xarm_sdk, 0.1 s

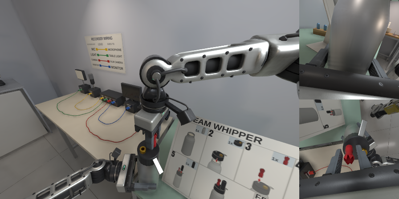R 342 -49 244, 0 0 -100, -81 59 0, 33. L 331 -48 80, -15 -99 1, -99 15 0, 78. Base. Camera 130 -11 498, 88 -11 -47, -12 -99 0
right.set_servo_cartesian([341.6, -48.6, 243.6, -179.8, -0.1, -126.3])
right.set_gripper_position(257)
left.set_servo_cartesian([331.2, -48.1, 79.6, -10.0, -89.4, 91.3])
left.set_gripper_position(600)
base.move(0.0, 0.0, 0.0)

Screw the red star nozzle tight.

right.set_servo_cartesian([341.5, -48.6, 243.3, -179.8, -0.1, -98.8])
left.set_servo_cartesian([331.1, -48.1, 79.7, 1.2, -89.6, 80.2])
left.set_gripper_position(523)
base.move(-0.3, 0.0, 0.0)
